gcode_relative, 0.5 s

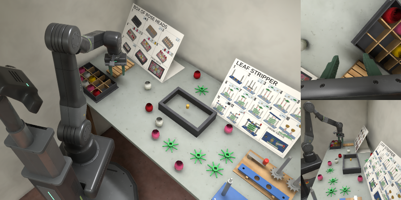R 476 -59 104, 0 1 -100, -26 97 1, 54. Base. Camera -513 -497 1151, 62 16 -77, 25 -97 0

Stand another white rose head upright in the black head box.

G91 G1 X15.1 Y-123.5 Z-2.1
